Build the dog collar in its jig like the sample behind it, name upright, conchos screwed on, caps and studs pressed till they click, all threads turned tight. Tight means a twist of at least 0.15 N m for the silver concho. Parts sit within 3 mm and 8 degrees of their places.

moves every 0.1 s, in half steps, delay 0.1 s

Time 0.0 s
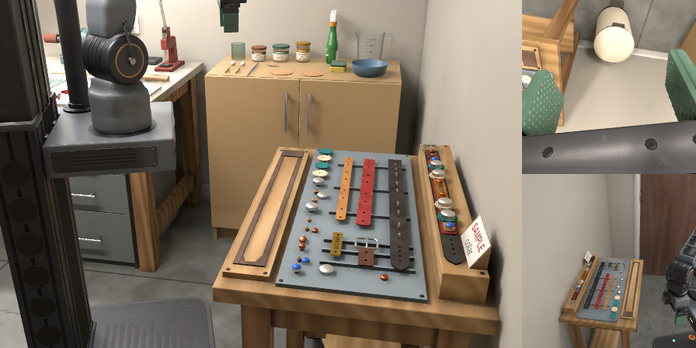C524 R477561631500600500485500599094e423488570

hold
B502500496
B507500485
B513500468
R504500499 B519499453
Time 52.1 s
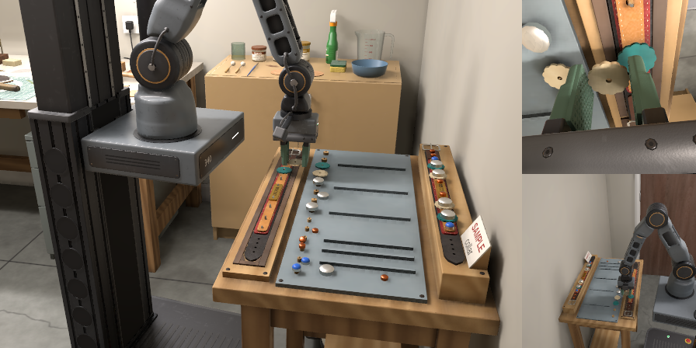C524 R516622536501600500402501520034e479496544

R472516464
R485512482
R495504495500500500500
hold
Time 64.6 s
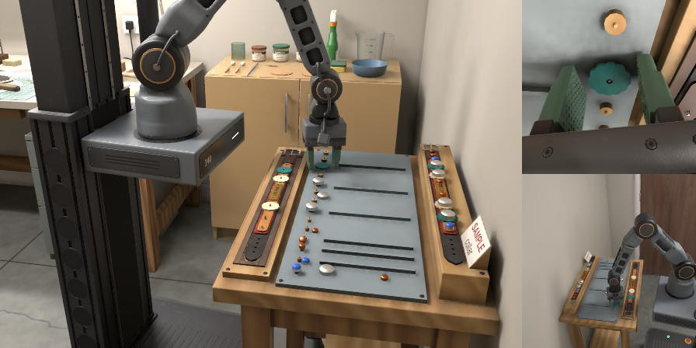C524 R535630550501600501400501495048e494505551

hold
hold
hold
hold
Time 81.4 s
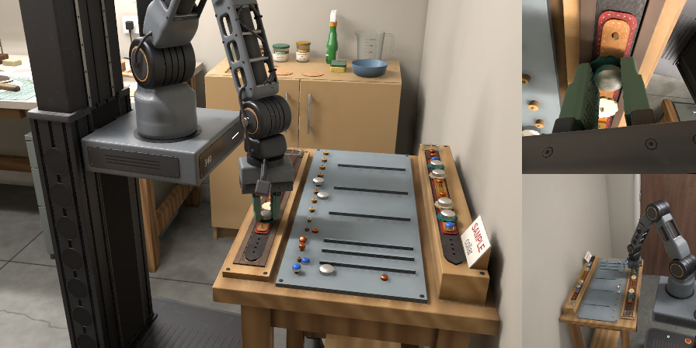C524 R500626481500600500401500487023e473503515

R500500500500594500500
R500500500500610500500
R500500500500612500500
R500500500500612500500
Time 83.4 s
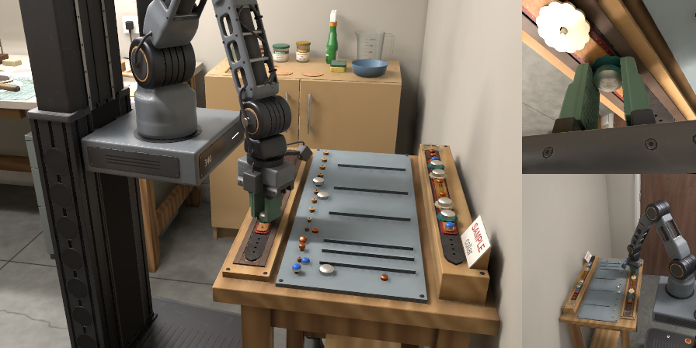C524 R500626481500600500570500429023e473503515

R500500500500612500500
R500500500500612500500
R500500500500612500500
R500500500500612500500
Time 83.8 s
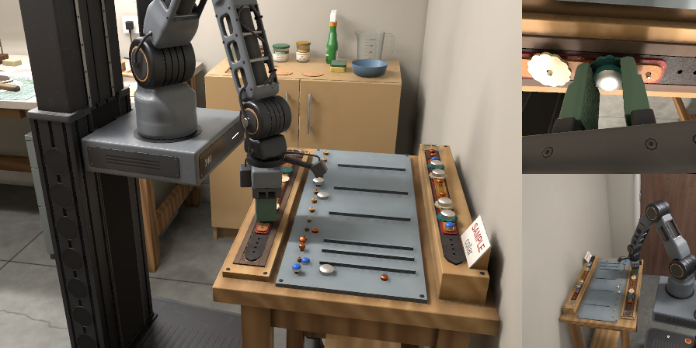C524 R500626481500600500494500400023e473503515

R500502500500604500510
R502500500500566500507
R502500500500524500500
hold
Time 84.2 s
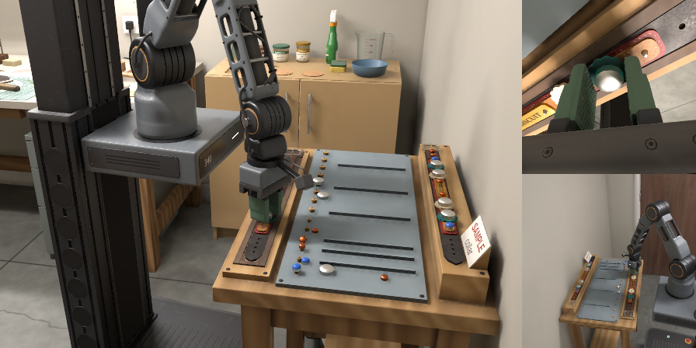C524 R500626481500600500439500421029e473503515

R500500500500492500500
R500500500500452500500
R500500500500410500500
R500500500500392500500
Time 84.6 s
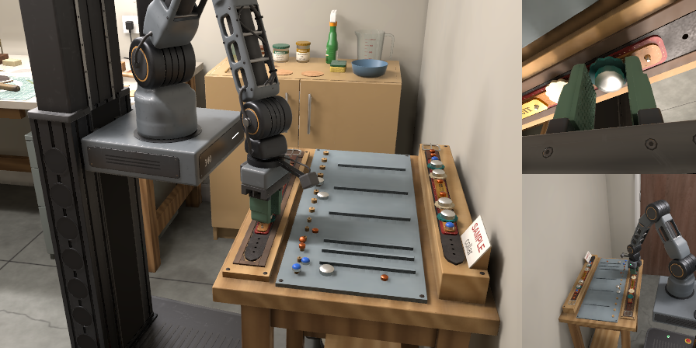C524 R500626481500600500450500414030e473503515

R500500500500388500500
R500500500500388500500
R500500500500388500500
R500500500500388500500
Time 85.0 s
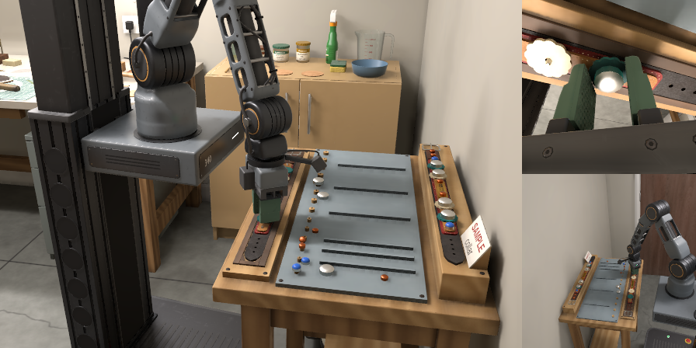C524 R500626481500600500540500408030e473503515

R500500500500388500500
R498500500502388500500
R498500500502388500500
R500500500500388500500
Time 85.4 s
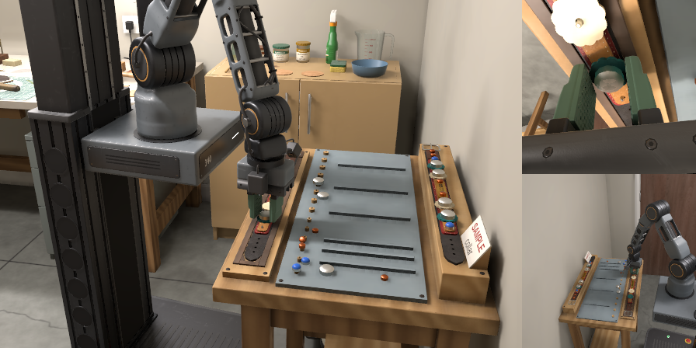C524 R500626481500600500595500469030e473503515

R502500500500388500500
R500500500500388500500
R500500500500388500500
R500500500500388500500
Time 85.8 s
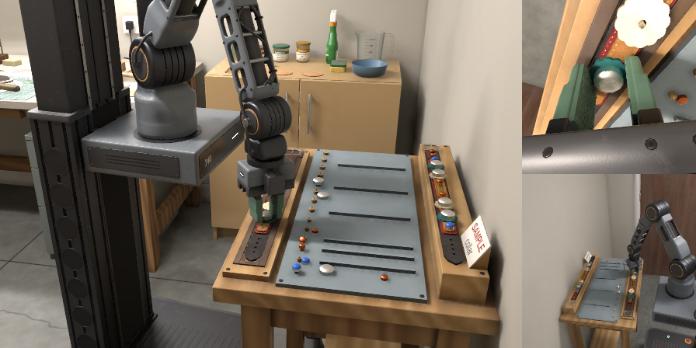C524 R500626481500600500586500551030e473503515

R500500500500388500500
R500500500500388500500
R500500500500388500500
R500500500500388500500
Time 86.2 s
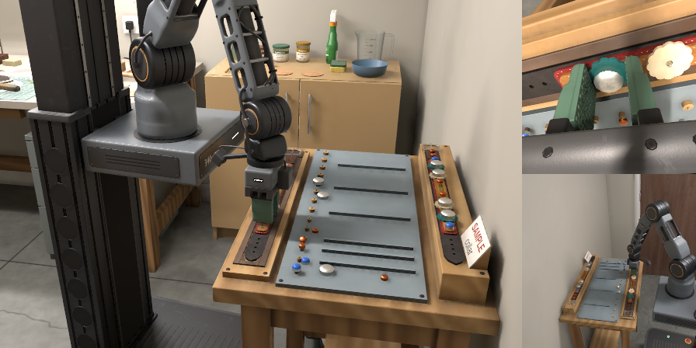C524 R500626481500600500520500598030e473503515

R500500500500388500500
R500500500500388500500
R500500500500386500500
R500500500500388500500
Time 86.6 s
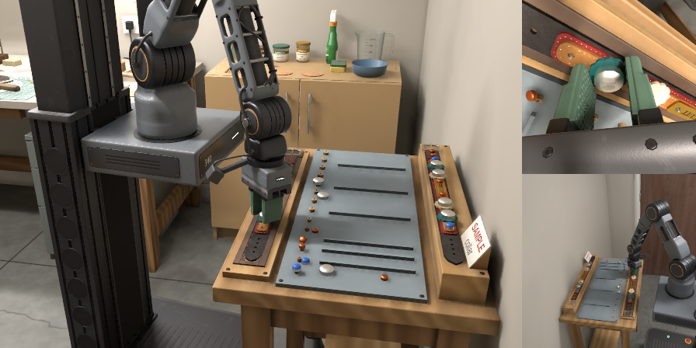C524 R500626481500600500440500580030e473503515

R500500500500388500500
R500500500500388500500
R500500500500396500484
R500498500500436500500
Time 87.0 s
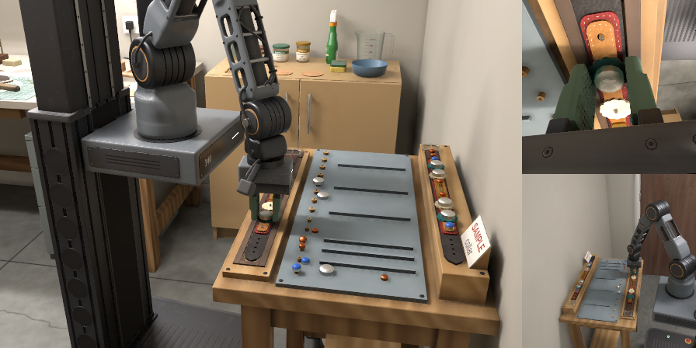C524 R500626481500600500400500508030e473503515

R500498500500476500500
R500500500
hold
hold
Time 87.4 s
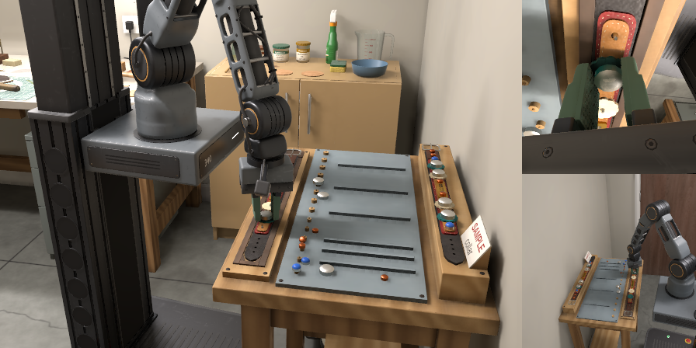C524 R500626481500600500401500489023e473503515

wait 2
R500500500500546500500
R500502500500594500500
R500502500500610500500
R500502500500612500500
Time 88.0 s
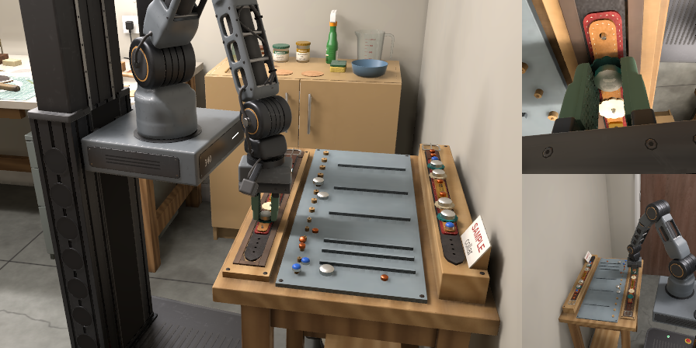C524 R500626481500600500403500523023e473503515

R500502500500614500500
R500502500500612500500
R500502500500610500500
R500502500500612500500
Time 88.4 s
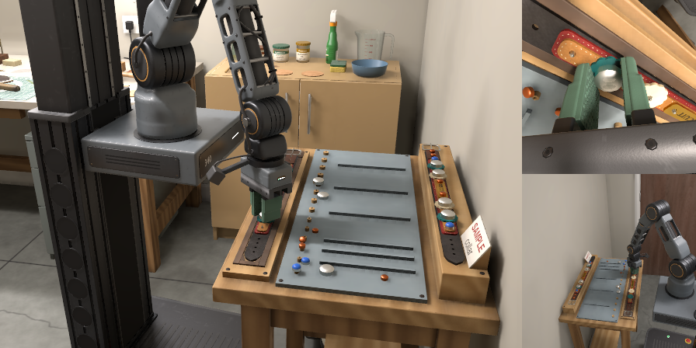C524 R500626481500600500443500582023e473503515

R500502500500612500500
R500502500500614500500
R500502500500614500500
R500502500500612500500
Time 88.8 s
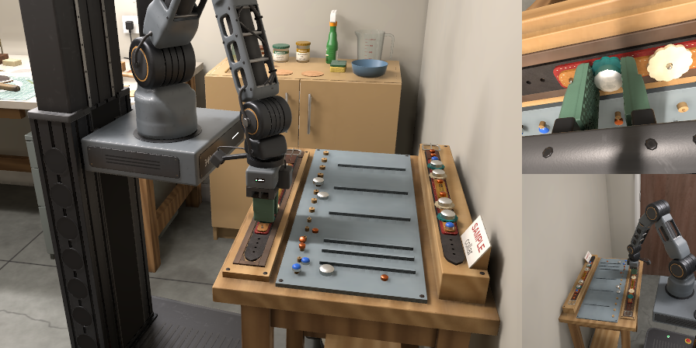C524 R500626481500600500534500594023e473503515

R500502500500610500500
R500502500500612500500
R500502500500612500500
R500502500500612500500
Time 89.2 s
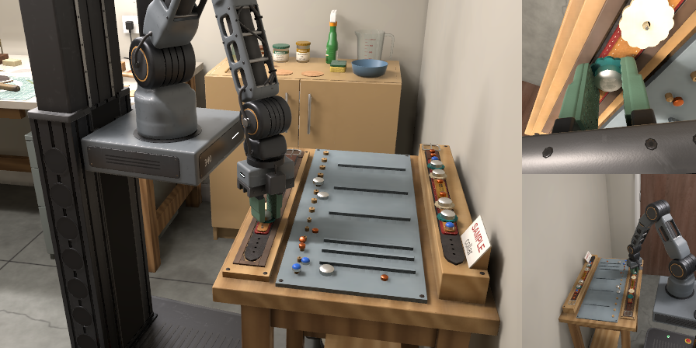C524 R500626481500600500593500537023e473503515

R500502500500612500500
R500502500500612500500
R500502500500612500500
R500502500500612500500
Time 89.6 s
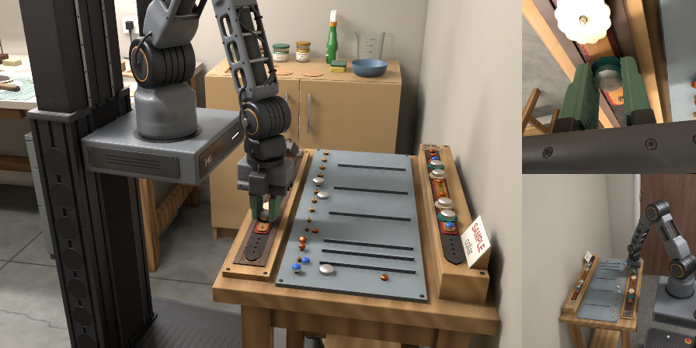C524 R500626481500600500590500455023e473503515

R500502500500612500500
R500502500500612500500
R500502500500612500500
R500502500500612500500
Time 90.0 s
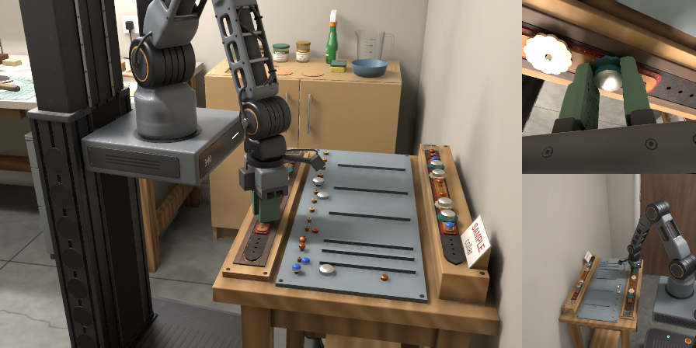C524 R500626481500600500536500407023e473503515

R500502500500612500500
R500502500500604500510
R500502500500564500506
R500502500500522500500
